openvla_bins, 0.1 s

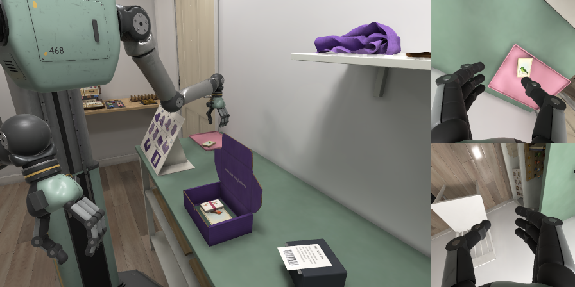R -266 202 504, 35 93 10, 93 -36 9, 44, tips 0 -32 145, 23 30 147, 0 30 147, -23 30 147. L 7 -118 1484, 0 95 32, -80 -20 57, 66, tips 0 43 145, 23 -41 146, 0 -41 146, -23 -41 146. Base. Camera 591, -1 -93 -36

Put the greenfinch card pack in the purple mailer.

128 128 128 128 128 128 89 128 128 128 128 128 128 128 128 128 128 128 128 118 135 146 131 125 127 136 128 128 128 128 128 128 128 128 128 128 128 128 128 128 128
